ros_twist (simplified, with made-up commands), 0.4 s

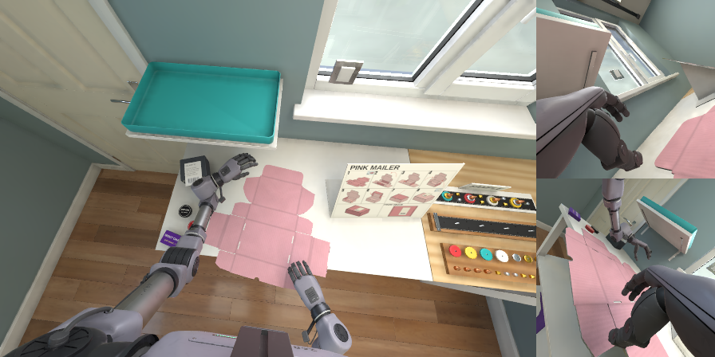R 135 -118 823, 36 12 -93, 71 60 36, 60, tips 15 9 125, 24 84 126, 5 84 125, -14 85 122, -36 85 109. L 547 127 884, 51 -62 -59, -37 46 -81, 62, tips 15 -8 124, 24 -85 126, 5 -85 126, -14 -86 122, -36 -86 109. Base. Head 7 69. Camera 216 7 1644, 36 4 -93, 12 -99 0

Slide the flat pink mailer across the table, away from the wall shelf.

right_twist: {linear: {x: 0.015, y: -0.011, z: 0.002}, angular: {x: -0.05, y: 0.02, z: 0.02}}
right_gripper: {position: 0.060}
right_thumb: {thumb_x: 0.000, thumb_y: 0.000, thumb_z: 0.000}
right_index: {index_x: 0.000, index_y: 0.000, index_z: 0.000}
right_middle: {middle_x: 0.000, middle_y: 0.000, middle_z: 0.000}
right_ring: {ring_x: 0.000, ring_y: 0.000, ring_z: 0.000}
right_little: {little_x: 0.000, little_y: 0.000, little_z: 0.000}
left_twist: {linear: {x: -0.016, y: 0.008, z: -0.002}, angular: {x: 0.05, y: 0.06, z: 0.02}}
left_gripper: {position: 0.062}
left_thumb: {thumb_x: 0.000, thumb_y: 0.000, thumb_z: 0.000}
left_index: {index_x: 0.000, index_y: 0.000, index_z: 0.000}
left_middle: {middle_x: 0.000, middle_y: 0.000, middle_z: 0.000}
left_ring: {ring_x: 0.000, ring_y: 0.000, ring_z: 0.000}
left_little: {little_x: 0.000, little_y: 0.000, little_z: 0.000}
cmd_vel: {linear: {x: 0.000, y: 0.000}, angular: {z: 0.000}}
head: {pan: 0.00, tilt: 0.00}
